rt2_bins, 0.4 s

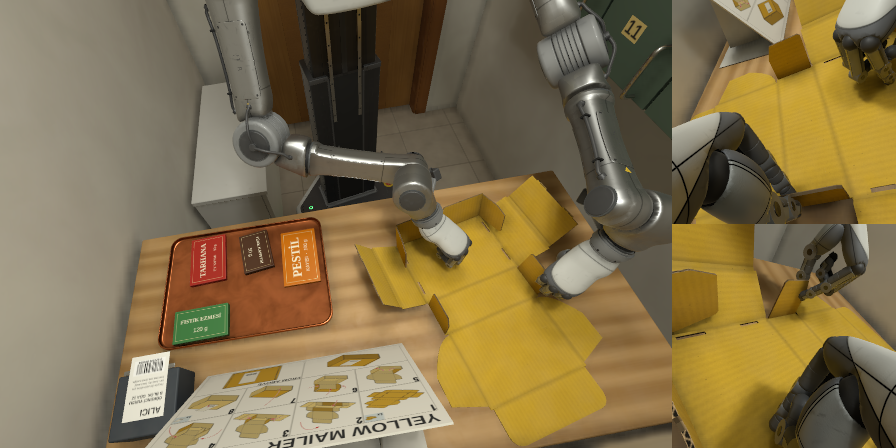R 533 39 16, -8 7 -99, 86 51 -4, 0, tips 22 47 87, 19 50 134, 7 47 80, -11 43 72. L 679 184 58, -16 17 -97, -35 91 22, 0, tips 17 -42 134, 18 -56 135, 7 -47 72, -10 -44 63. Base. Camera 807 -281 751, -52 11 -85, 32 94 -7

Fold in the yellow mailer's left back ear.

0 128 128 128 128 128 128 255 128 128 128 128 128 128 128 128 128 128 128 128 117 127 137 132 115 127 255 128 128 128 128 128 128 128 127 125 127 127 126 128 128 128
